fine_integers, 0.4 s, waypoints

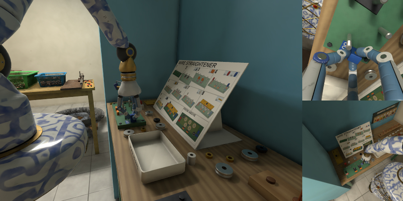R 391 192 44, 4 -3 -100, 100 -3 4, 15, tips 0 -13 145, 14 9 146, -14 9 146. Base. Camera 281 -360 280, 32 90 -29, 94 -33 1
39128,19212,4428,22273,21504,135,1491,0,-1307,14547,1414,857,14604,-1429,875,14558,0,0,0

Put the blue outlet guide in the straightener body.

39379,19050,3847,22626,21837,267,58,0,-359,14064,-268,93,13700,162,111,13680,1,-6,-1
